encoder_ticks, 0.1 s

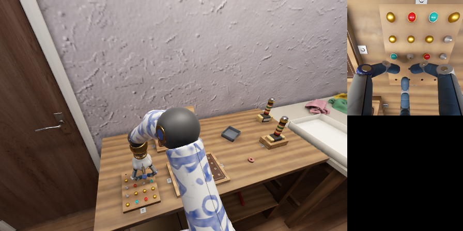R joints -7 33 10 104 -8 45 -38, 502 115 51, -1 -1 -100, 52 86 -1, 25, tips 0 -21 132, 18 10 133, -17 10 132. Torso joints 537. Base. Camera 24 123 729, 78 -26 -57, -32 -95 0
1974,2420,2167,3232,1954,2557,1619,25,0,-21,132,18,10,133,-17,10,132,537,0,0,2048

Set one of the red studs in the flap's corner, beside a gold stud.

1928,2457,2169,3174,1951,2576,1663,25,0,-21,132,18,10,133,-17,10,132,537,0,0,2048
